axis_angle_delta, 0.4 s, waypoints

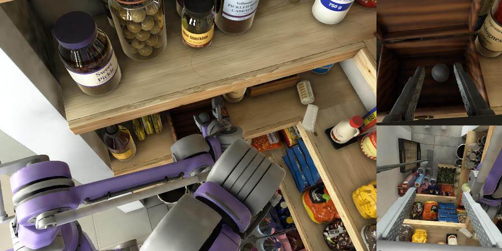R 406 77 357, 0 0 -100, 0 100 0, 80. L 489 381 78, 1 68 -73, 100 -1 0, 50. Camera 316 17 952, 12 37 -92, 95 -30 0

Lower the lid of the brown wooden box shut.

left position: -1.2 2.5 8.9; rotation: 1.00 0.01 0.00 24.6
